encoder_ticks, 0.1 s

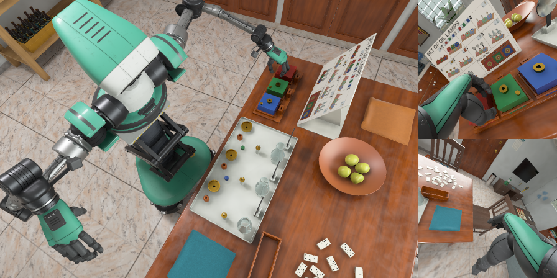R joints 105 82 -39 110 -99 115 -142, 397 -418 435, 0 0 -100, 94 -34 0, 96, tips 15 -12 123, 21 106 124, 4 106 125, -13 107 122, -28 104 102. L joints 84 116 -88 107 90 -34 5, 395 586 103, 6 2 -100, -98 -21 -6, 34, tips 16 -22 124, 25 -72 125, 6 -70 125, -10 -42 59, -21 -40 53. Torso joints 183. Base. Camera 755 -260 1092, -36 31 -88, 78 62 -10
3248,2983,1604,3303,925,3356,435,96,15,-12,123,21,106,124,4,106,125,-13,107,122,-28,104,102,3001,3369,1051,3268,3072,1658,2104,34,16,-22,124,25,-72,125,6,-70,125,-10,-42,59,-21,-40,53,183,0,0,2048

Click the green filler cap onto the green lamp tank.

3245,2985,1603,3305,926,3353,436,96,15,-12,123,21,106,124,4,106,125,-13,107,122,-28,104,102,2988,3363,1068,3372,2933,1644,2278,39,16,-19,124,24,-75,125,6,-74,125,-10,-42,63,-21,-39,57,184,0,0,2048
